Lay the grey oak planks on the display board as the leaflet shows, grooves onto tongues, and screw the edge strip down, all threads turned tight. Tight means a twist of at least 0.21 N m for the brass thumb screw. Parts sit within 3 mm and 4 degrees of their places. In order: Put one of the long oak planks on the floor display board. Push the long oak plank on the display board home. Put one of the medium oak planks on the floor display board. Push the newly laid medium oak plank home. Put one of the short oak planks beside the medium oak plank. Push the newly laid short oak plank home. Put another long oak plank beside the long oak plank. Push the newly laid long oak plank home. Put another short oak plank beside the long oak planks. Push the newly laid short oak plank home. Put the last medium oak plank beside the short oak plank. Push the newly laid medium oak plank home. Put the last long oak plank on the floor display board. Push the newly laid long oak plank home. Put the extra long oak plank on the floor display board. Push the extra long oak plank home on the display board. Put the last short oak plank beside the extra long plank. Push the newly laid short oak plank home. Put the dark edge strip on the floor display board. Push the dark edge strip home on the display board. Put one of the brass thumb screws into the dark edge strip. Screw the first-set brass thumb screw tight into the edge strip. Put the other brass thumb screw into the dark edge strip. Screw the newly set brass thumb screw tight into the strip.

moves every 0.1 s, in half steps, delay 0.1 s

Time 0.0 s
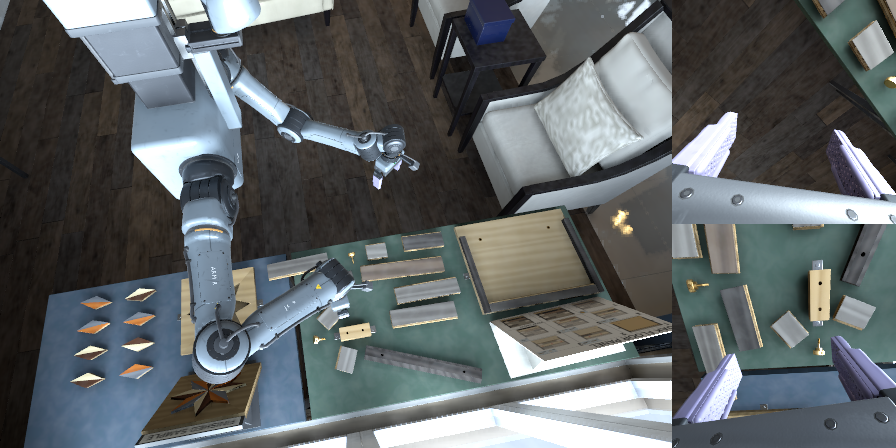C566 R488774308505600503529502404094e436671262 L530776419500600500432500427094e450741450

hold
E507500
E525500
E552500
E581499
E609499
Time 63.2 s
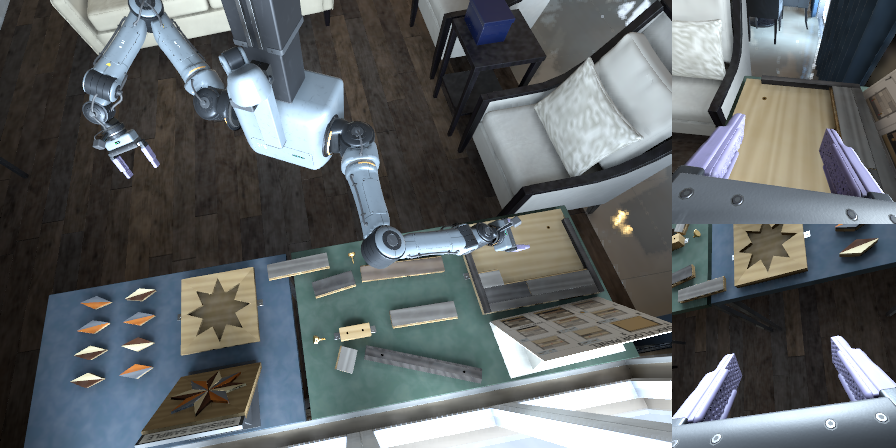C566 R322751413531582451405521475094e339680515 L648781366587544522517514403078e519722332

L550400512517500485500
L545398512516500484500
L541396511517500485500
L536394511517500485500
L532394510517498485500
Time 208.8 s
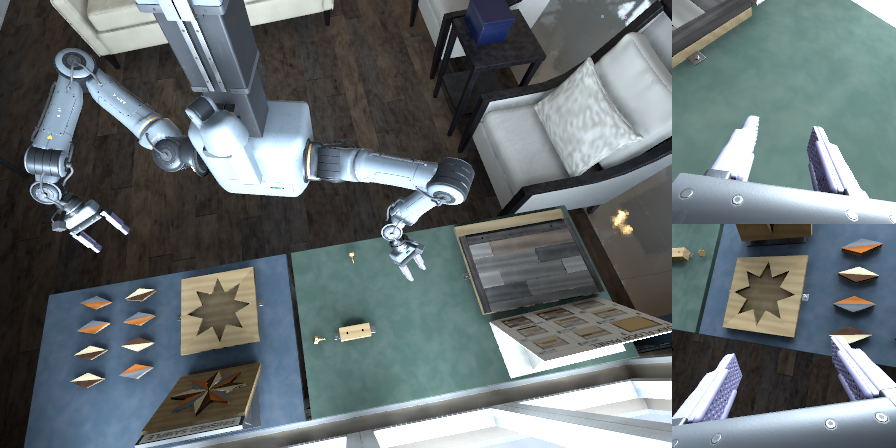C566 R312751349542582461415521451094e303680453 L552814336544571445422500438052e562698367

L410502443495528497500e552610598
L407502443493528498500e539630595
L406500438492528499500e519642578
L407502440493528498500e500644571
L408502442493528498500e482640560
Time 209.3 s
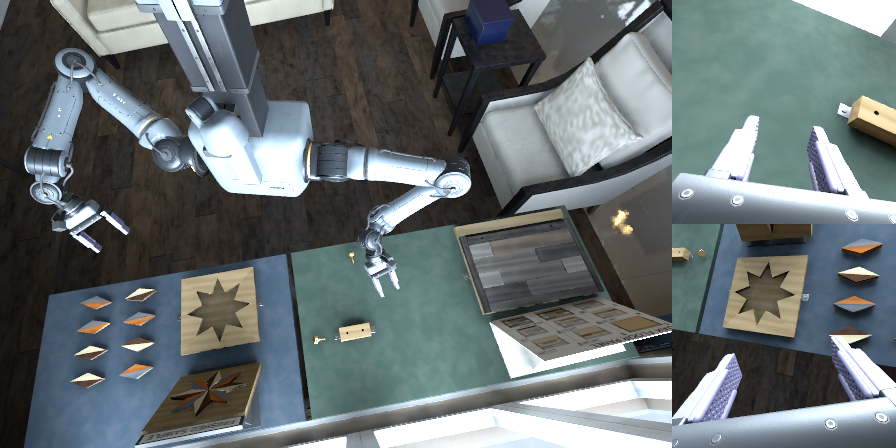C566 R312751349542582461415521451094e303680453 L526815320530567432409500459052e570733390

L407502443493528498500e468630540
L404500443492528499500
L402502444492528499500
L402504444492528499500
L402504444493528501500e454578492
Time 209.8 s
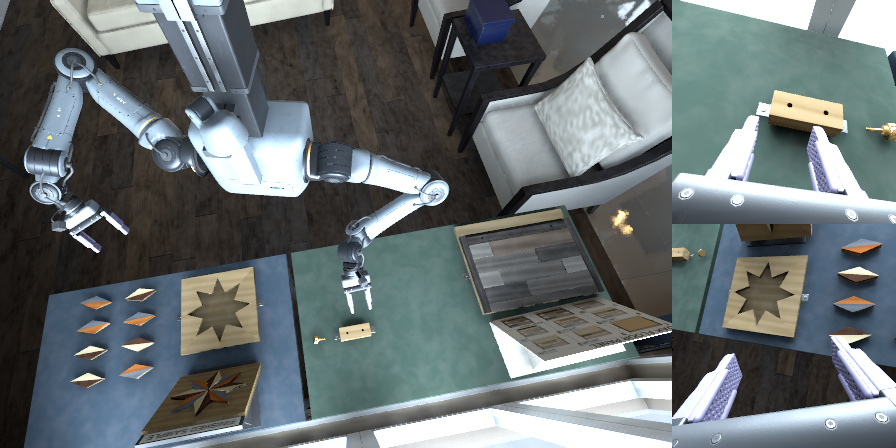C566 R312751349542582461415521451094e303680453 L501815304513561422401501484052e560764395

L405502447494526500500e446580504
L418502457496524501500e442574512
L435502466496518501500e450558516
L464504483498510501500e471532509
L488502495498506501500e493508504
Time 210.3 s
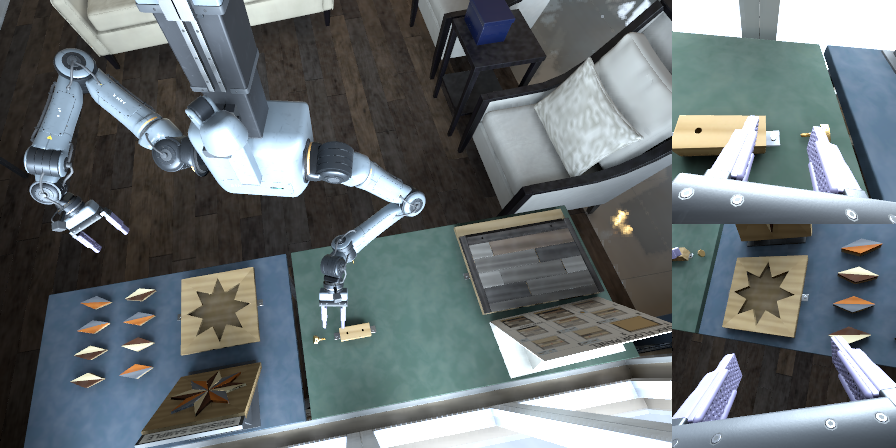C566 R312751349542582461415521451094e303680453 L480815292498558418400500503052e546781397

Le503498503
hold
B499500501
B491498507
B476494517
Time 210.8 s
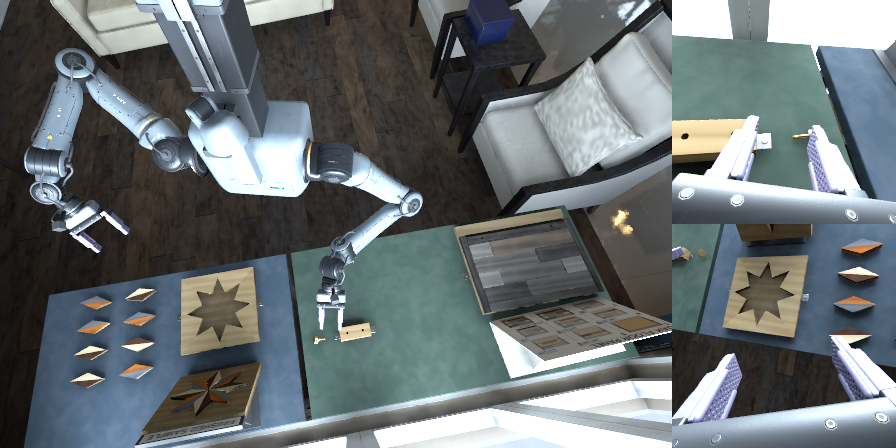C566 R313751349542582461415520451094e302680453 L480815292496557418400500505052e546781400

B464491525
B462490527
B469492522
B484496512
B490498508
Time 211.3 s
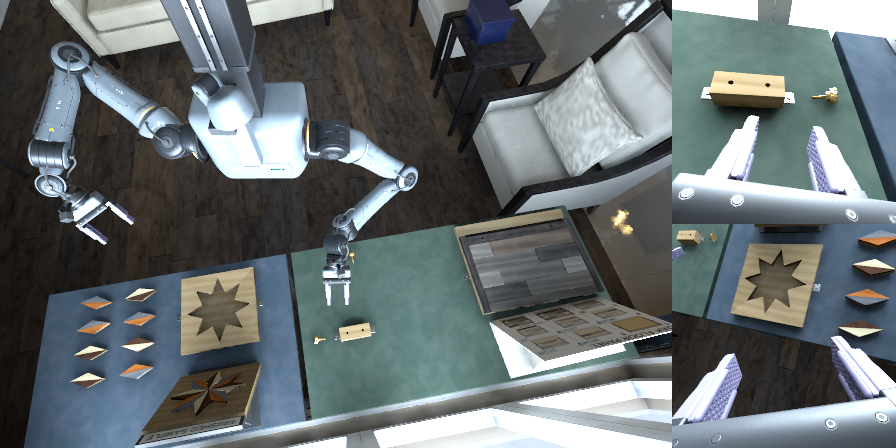C566 R315751358545582465420521444094e296680460 L486816316503558418400500496052e544781426

B481498513
B467496522
B460494527
B464494524
B478497515
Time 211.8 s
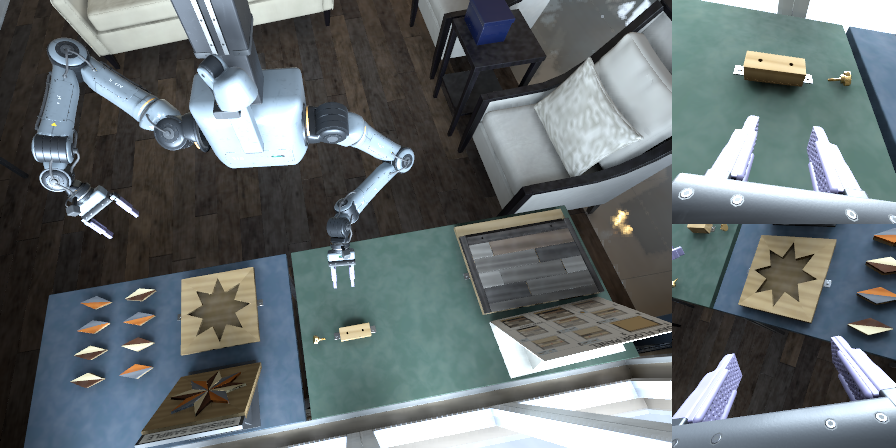C566 R318751366548582469424521438094e292680466 L492816336509558419401500489052e542781452

B490499507
B486499510
B472498520
B461498527
B461498526
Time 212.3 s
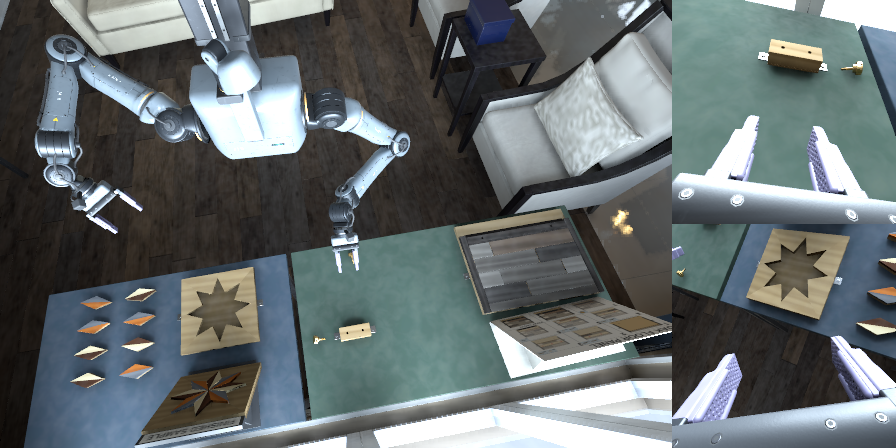C566 R321751370550582471428520434094e289680470 L497815350514557419401500483052e539781472

B472498518
B489499508
hold
hold
hold
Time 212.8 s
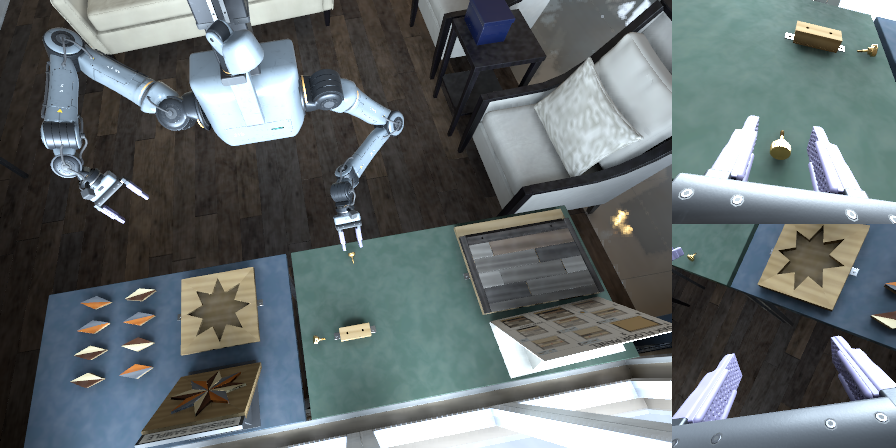C566 R324751376551582473431520431094e287680473 L500815364517557420402500479052e537781483

hold
hold
hold
L497524495500500500492
L497548493e478522499
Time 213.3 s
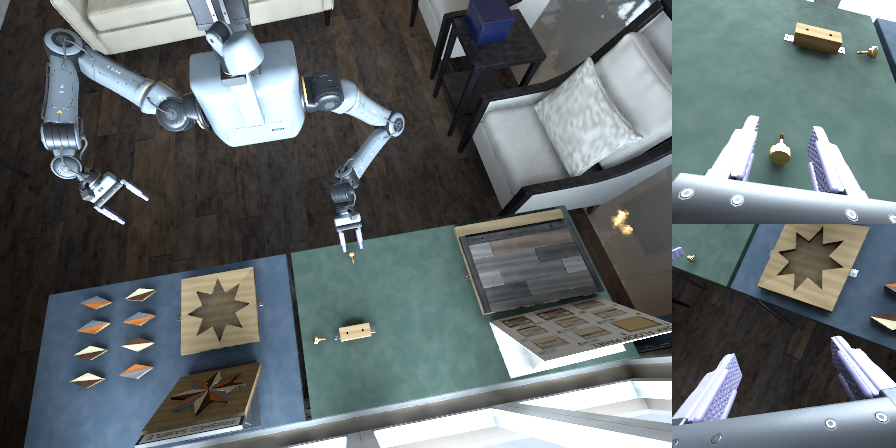C566 R324751376551582473431521431094e287680473 L500816364517557420402500479052e536781483

L497554493e473524504
L497552495e478516501
L501540497e487510500
L500528500
hold
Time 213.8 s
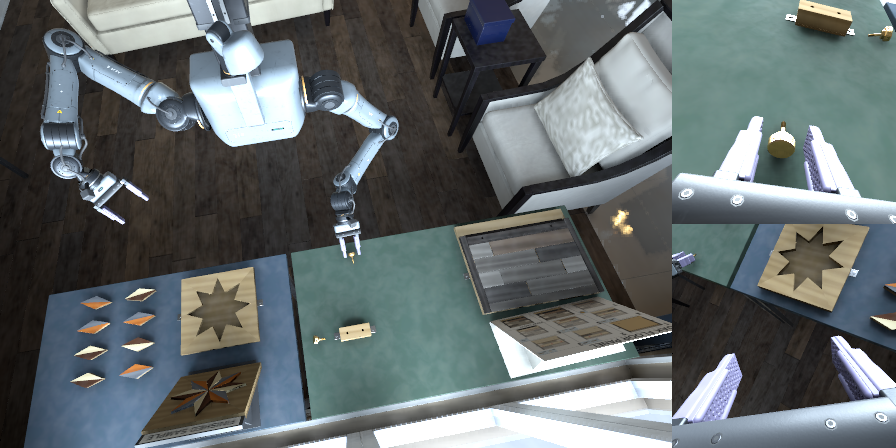C566 R324751376551582473431521431094e287680473 L499829362518557420402500479044e531786484

L500504500
hold
L502500499500500500460
L500500500500500500460
L500500500500500500460
hold
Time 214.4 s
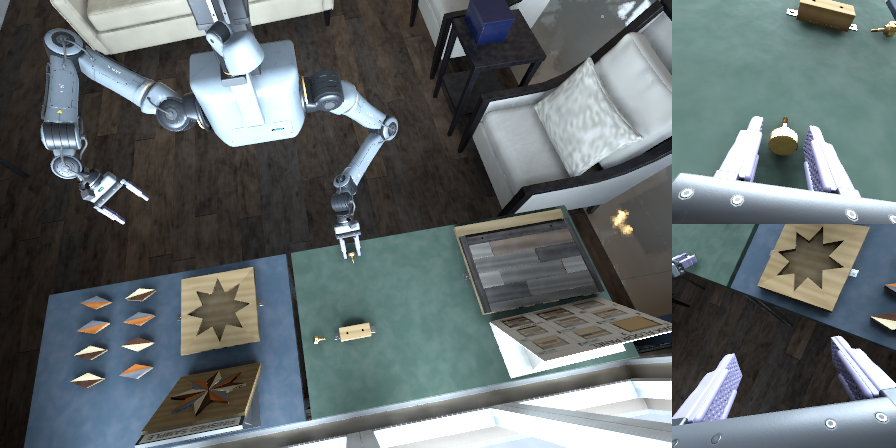C566 R324751376551582473431521431094e287680473 L499831362517557420402500479040e531786483

L500500500500500500467
hold
hold
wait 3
L500478500
L501456502
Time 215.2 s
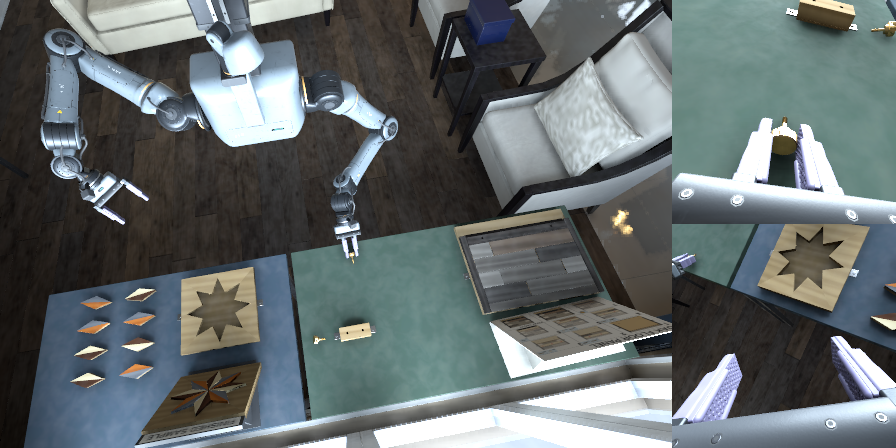C566 R324751376551582473431521431094e287680473 L499829362517557420402500479026e532785483

L501442506e512488503
L498438514e519482502
L492444539e528470509
L489456561e525470521
L487478575e520472524
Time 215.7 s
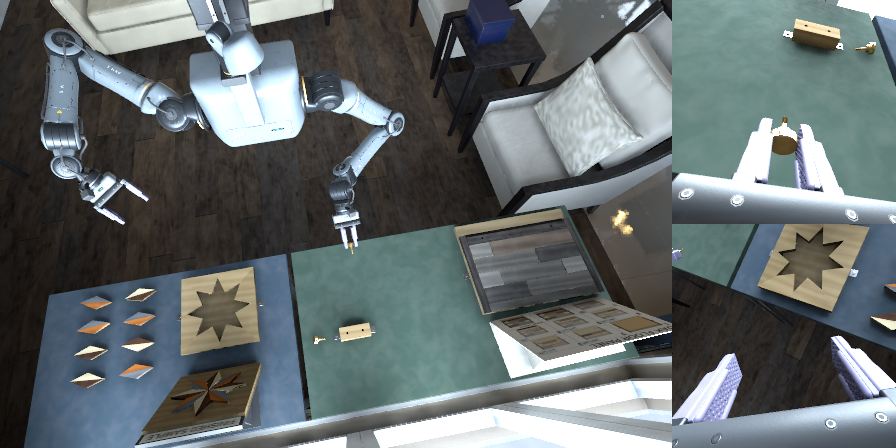C566 R324751376551582473431521431094e287680473 L498814371517557420402500479026e539779486

L485494580e507480530
L489500570500498500500
L492502553
L495502527
L499500507
